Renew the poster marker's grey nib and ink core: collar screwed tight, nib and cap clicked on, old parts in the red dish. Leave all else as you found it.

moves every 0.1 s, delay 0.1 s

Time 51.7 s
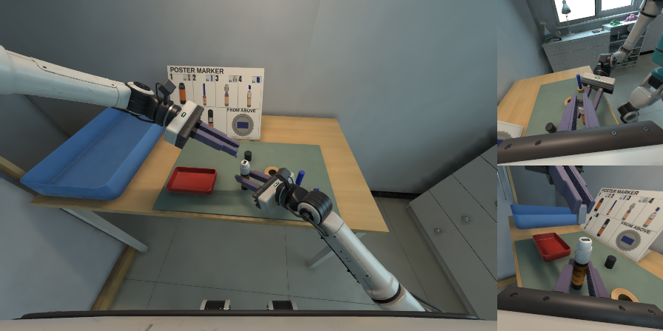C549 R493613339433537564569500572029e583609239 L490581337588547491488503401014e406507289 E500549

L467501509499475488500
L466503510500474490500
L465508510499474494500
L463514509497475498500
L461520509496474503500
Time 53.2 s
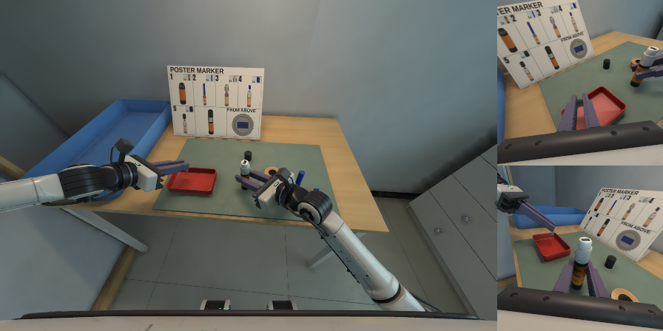C549 R493613339433537565569500572029e583609239 L444608346544557569584500446014e367540250 E500549

L500500500
L500501500
L500504500
L500509500
L500516500
L500521500e502518500
L500519501e502519499
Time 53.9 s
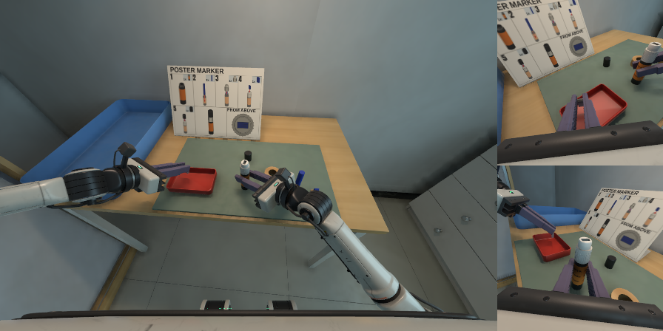C549 R493613339433537565569500572029e583609239 L444612346544557569584500446014e367542251 E500549

L499515500e502516498
L500509500e501510498
L500505500500499500515e501505500
hold
L500501500500500500500
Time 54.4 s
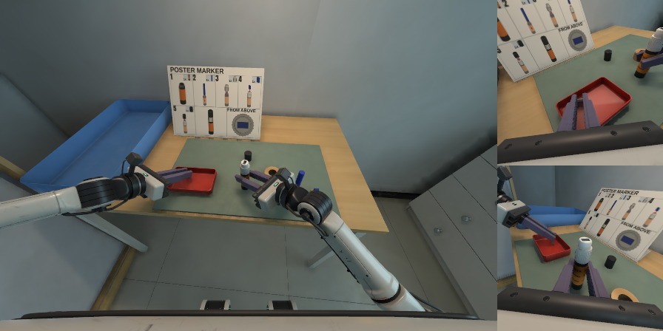C549 R493613339433537565569500572029e583609239 L444619347544557570585500447014e368549250 E500549

hold
hold
hold
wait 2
L500494500
L501486500
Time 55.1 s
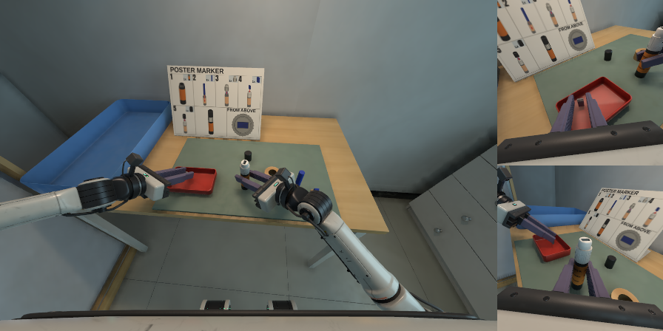C549 R493613339433537565569500572029e583609239 L444619346544557570585500447029e368549250 E500549

L503476500500502501500e497490496
L506469500499504503504
L514470498497508507500
L522476496495514511507
L529482494494518515500
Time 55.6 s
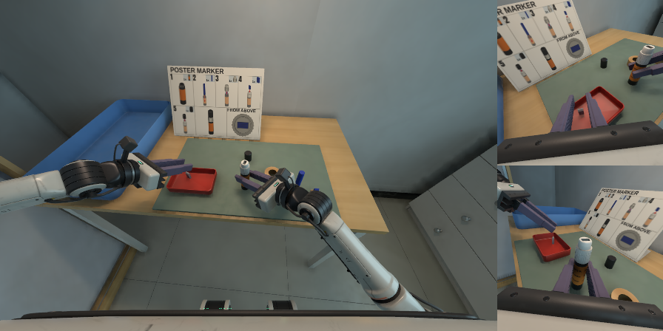C549 R493613339433537565569500572029e583609239 L447607346545560566581504441029e367542251 E500549

L532487493493521517510
L534489491493522518500
L533488492493522518504e527477542
L532487492493522518500e533476543
L531487493493521518503
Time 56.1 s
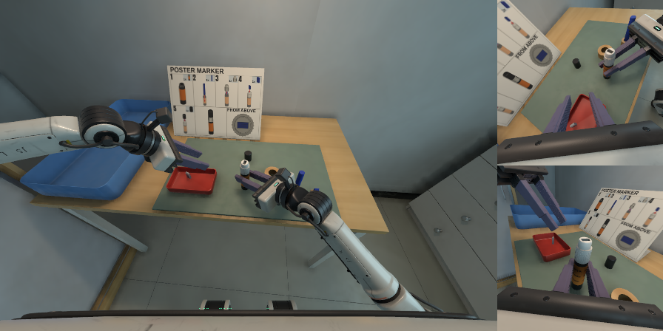C549 R493613339433537565569500572029e583609239 L464598342543581540550516415044e377532270 E500549

L531488493493521517500
L531487493493521517504
L530486493493521518500
L530487494493521518500
L530492494494520516500
